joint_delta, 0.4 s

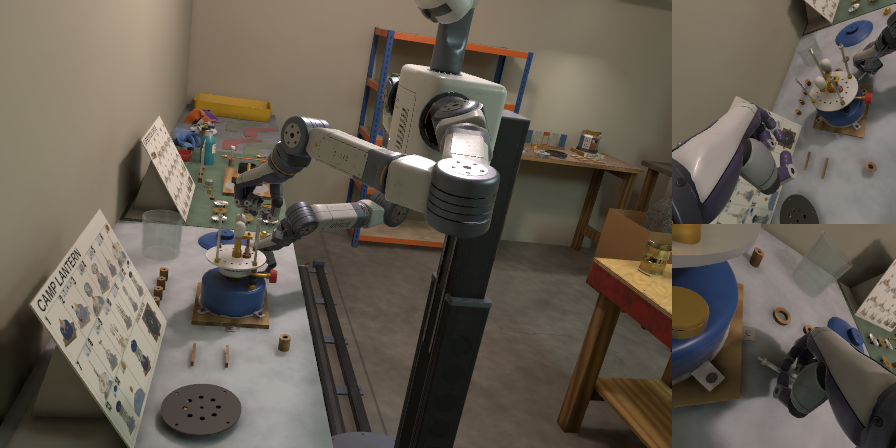R joints -9 12 -29 106 -27 -75 64, 413 -158 830, 0 1 -100, 87 -49 0, 0, tips 18 36 106, 19 52 108, 7 44 69, -10 40 61, -21 39 55. L joints 63 73 -67 129 76 -56 10, 445 216 1133, 0 1 -100, -71 71 0, 6, tips 18 -32 106, 18 -62 108, 7 -43 74, -10 -40 66, -22 -39 60. Torso joints 862. Base. Camera 513 1325 1538, -19 -92 -33, -98 14 15

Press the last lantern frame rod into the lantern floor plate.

R510548503626588446406501t501504498i501495497m500500496r500501496l500501497 L501499500501499499502501t500501500i500500500m500500500r500500499l500500500 B500500500
